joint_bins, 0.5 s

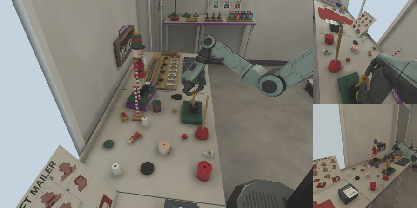R joints 35 27 83 35 -105 -63, 583 -217 153, -13 4 -99, 75 65 -7, 14, tips 23 33 129, 23 78 131, 8 54 75, -14 52 67. Torso joints 732. Base. Camera 584 652 739, 18 -77 -61, -98 -20 -3

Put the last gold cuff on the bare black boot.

128 123 106 125 150 113 0 128 128 128 128 128 128 128 128 128 128 128 128 128 128 128 128
